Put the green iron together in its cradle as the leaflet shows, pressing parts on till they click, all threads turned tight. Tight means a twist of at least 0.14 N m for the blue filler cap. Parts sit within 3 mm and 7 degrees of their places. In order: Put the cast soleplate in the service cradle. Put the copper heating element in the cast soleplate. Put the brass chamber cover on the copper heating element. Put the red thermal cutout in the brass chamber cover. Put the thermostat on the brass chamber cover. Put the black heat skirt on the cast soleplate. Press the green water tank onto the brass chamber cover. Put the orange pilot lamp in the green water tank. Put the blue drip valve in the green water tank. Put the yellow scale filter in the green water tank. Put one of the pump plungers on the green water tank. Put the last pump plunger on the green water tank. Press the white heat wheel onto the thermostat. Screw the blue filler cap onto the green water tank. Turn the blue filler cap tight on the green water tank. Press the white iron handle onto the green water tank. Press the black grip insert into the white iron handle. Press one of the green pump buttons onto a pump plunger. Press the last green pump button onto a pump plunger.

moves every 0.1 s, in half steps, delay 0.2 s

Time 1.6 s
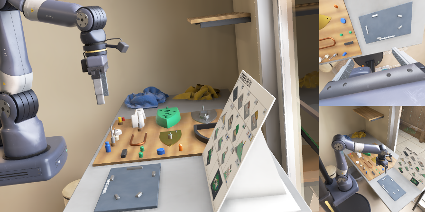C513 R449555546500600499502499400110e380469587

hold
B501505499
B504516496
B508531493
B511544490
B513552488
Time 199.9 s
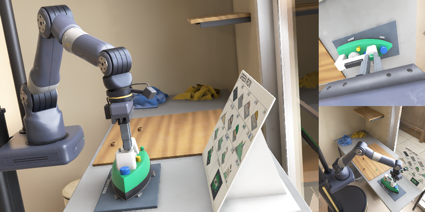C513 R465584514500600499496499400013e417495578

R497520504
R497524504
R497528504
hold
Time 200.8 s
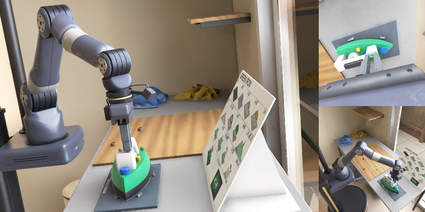C513 R465584514501600498496498400013e417495578

hold
R498498501
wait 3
R501500502500500500510
R501500502500500500508
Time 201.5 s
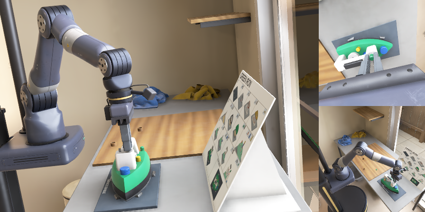C513 R465584514500600499496499400013e417495577

hold
R498500501
hold
R498498501
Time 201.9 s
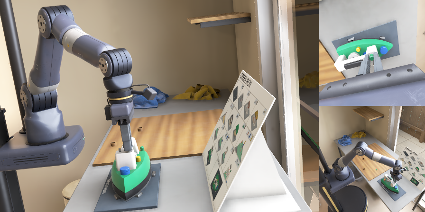C513 R465584514500600499496499400016e417495577

R498494501
R499484503
R498474510
R501470527
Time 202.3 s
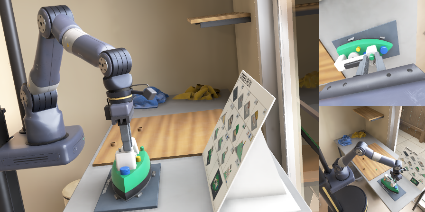C513 R465584514500600499496499400021e417495577

R502476551500500500507
R504486575
R505494590
R503498596
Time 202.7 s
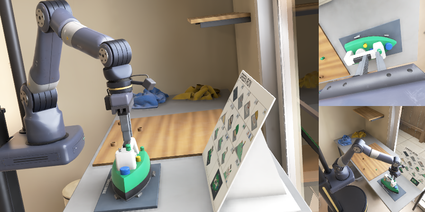C513 R465578522500600499496499400027e416491582

R503500596
R504500597
R504508597
R504526593
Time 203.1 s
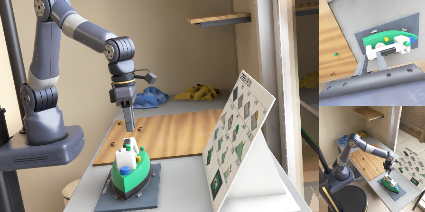C513 R466578543500600498496498400028e413482595

R505544590
R505554586
R503556582
R502556580501500502500
